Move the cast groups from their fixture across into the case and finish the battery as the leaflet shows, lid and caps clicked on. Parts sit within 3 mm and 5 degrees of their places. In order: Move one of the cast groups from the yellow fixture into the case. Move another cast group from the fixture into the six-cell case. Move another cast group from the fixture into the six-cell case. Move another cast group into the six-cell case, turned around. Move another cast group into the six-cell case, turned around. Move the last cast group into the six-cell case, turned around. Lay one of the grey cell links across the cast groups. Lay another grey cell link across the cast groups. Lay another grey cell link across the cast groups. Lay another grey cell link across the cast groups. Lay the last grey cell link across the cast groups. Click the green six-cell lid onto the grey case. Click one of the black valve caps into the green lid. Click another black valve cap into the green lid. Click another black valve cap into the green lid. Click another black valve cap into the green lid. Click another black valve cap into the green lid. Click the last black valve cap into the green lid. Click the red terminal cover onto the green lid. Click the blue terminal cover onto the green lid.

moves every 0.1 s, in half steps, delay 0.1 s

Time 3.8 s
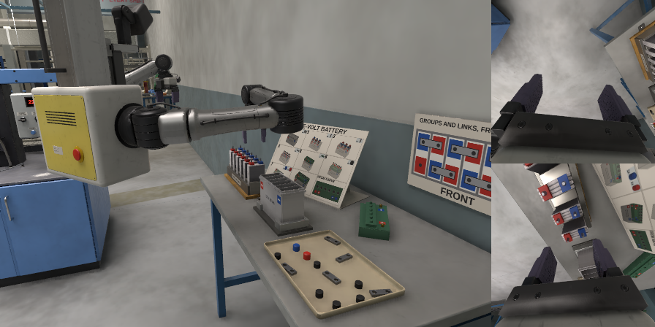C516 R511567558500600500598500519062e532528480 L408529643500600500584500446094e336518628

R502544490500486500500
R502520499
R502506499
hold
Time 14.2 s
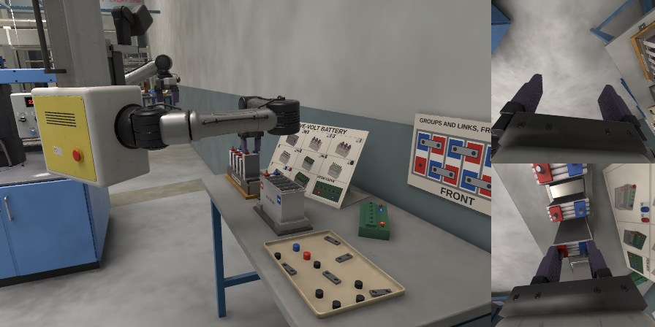C516 R507572567500600499595501532045e531530489 L408529642500600500584500446094e336519628

R510372475e498446479
R521394443e503458447
R532422412e505474417
R541456390
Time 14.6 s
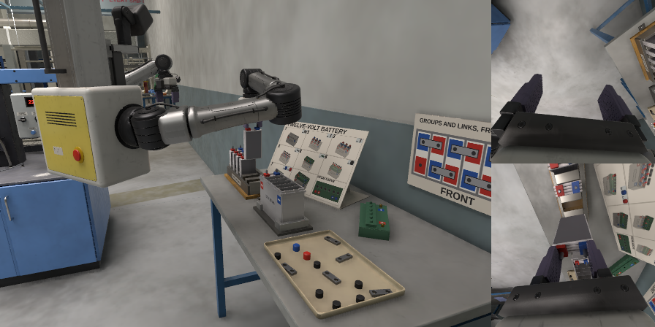C516 R511546556500600500595500532045e531519479 L408529643500600500584500446094e336519628

R542480378
R543492376
R545496375
R545496375
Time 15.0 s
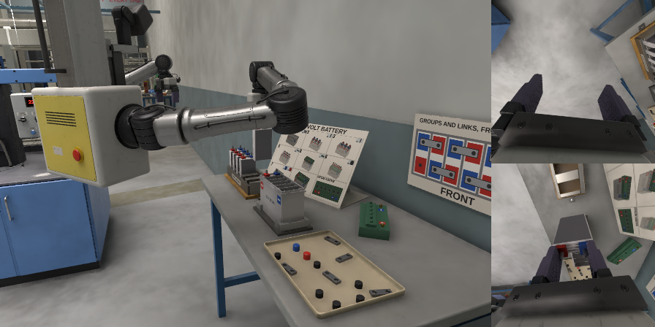C516 R519544533500600500595500532045e531522459 L408529642500600500584500446094e336519628

R544498378
R538502392
R531512411
R522522445
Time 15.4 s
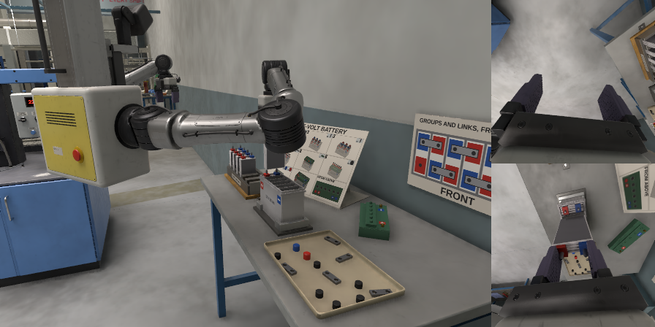C516 R528546506500600500595500532045e523530431 L408530642500600500584500446094e336519628

R511528477
R504518496
hold
hold
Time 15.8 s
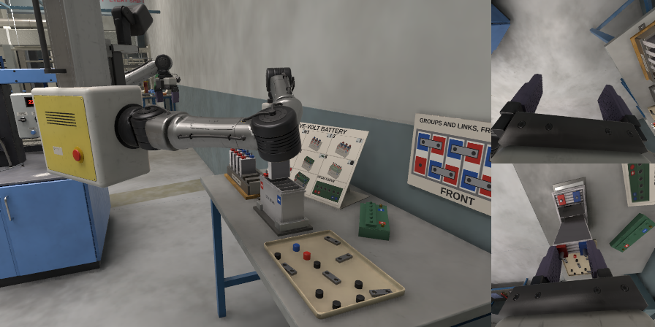C516 R529550503500600500595500532045e521531427 L408529643500600500584500446094e336519628

R502494499
hold
hold
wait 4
R502500499505500502500
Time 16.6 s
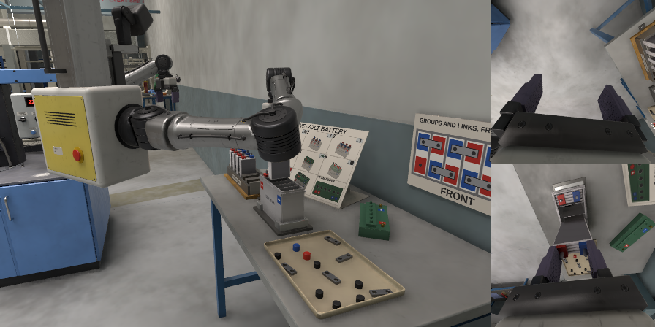C516 R529550503500600500595500532045e521531427 L408529643500600500584500446094e336519628

R503506501511500504500
R502512499510500502500
R502520499
R502536499
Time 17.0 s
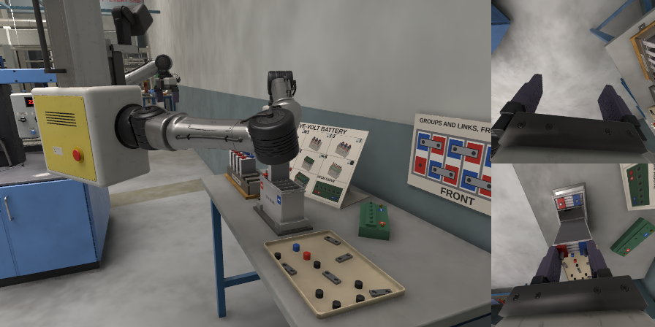C516 R529554503499600506595499532045e519533423 L408530642500600500584500446094e336519628

R501554502
R500578500
R502592499
R502584499e494512492 Le500498500
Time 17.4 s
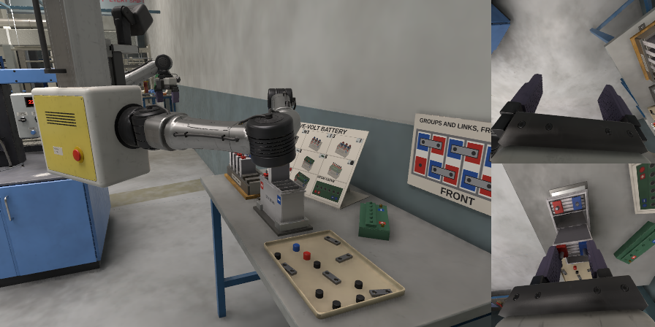C516 R529571503499600506595499532045e517534420 L408529643500600500584500446094e336519628

R500564500
R500540500
R502524499
R502508499
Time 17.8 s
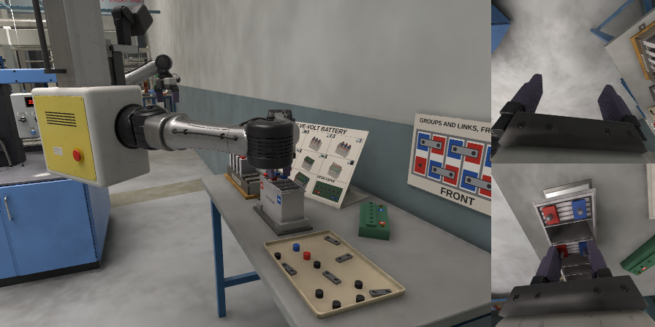C516 R529582503499600506595500532045e516535420 L408529643500600500584500446094e336518628

hold
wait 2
R500502500500500500514
R502502499500500500513
hold
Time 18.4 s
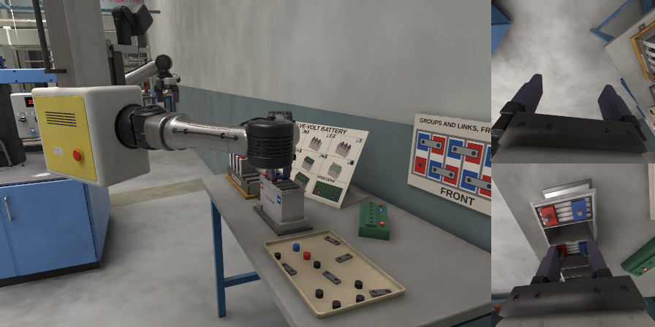C516 R529583503498600506595500532045e516535420 L408529643500600500584500446094e336518628

R500502500
hold
hold
R500492500
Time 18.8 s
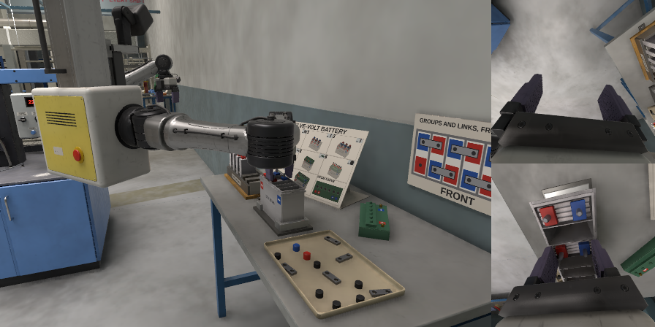C516 R529583503498600506595500532058e516535420 L408530643500600500584500446094e336518628

R500476500
R496464511500500500504
R491460527
R482468554498500501500
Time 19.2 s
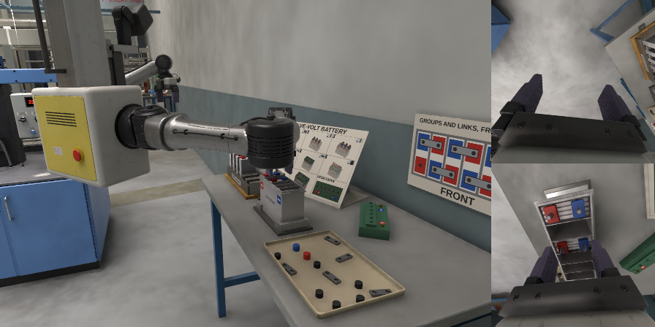C516 R529577504499600506595500532058e518534422 L408530642500600500584500446094e336518628

R470484584497500499500
R464496607497500499500
R461500615
R461500614497500499500e537482620
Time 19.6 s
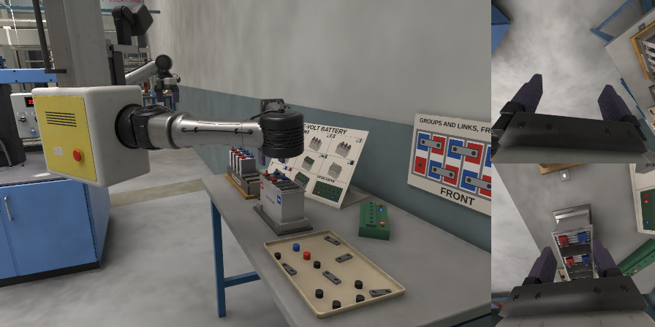C516 R523574520499600504595500532062e526532437 L408530643500600500584500446094e336518628

R461500614e528478624
R461498614
R459500614497500499500
R459500614
